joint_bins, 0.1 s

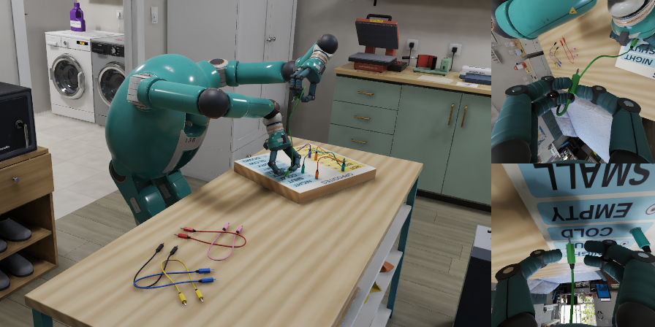R joints 115 40 -88 102 64 -87 21, 560 -42 68, 47 -18 -86, 35 94 0, 29, tips 0 -24 129, 12 23 130, -12 22 131. L joints 114 42 -44 67 114 -84 -54, 574 -45 342, -7 -74 -67, 31 62 -72, 2, tips 0 12 130, 12 -10 131, -12 -5 129. Torso joints 396. Base. Camera 1202 -1532 705, -45 82 -35, 87 50 6

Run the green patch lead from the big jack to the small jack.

127 128 132 123 137 129 120 60 128 128 128 128 128 128 128 128 128 130 127 128 125 128 127 128 0 128 128 128 128 128 128 128 128 128 128 128 128 128
